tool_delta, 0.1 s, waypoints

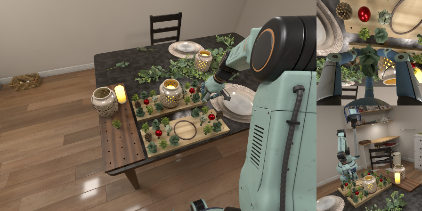R 263 552 561, -11 97 22, -99 -12 6, 45, tips 0 -31 146, 25 15 146, -27 16 146. Base. Head -18 48. Camera 736, 0 74 67, 100 0 0

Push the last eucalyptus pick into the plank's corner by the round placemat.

R489436530497502483486t500512496i485491494m516489493 B500500500 E498500
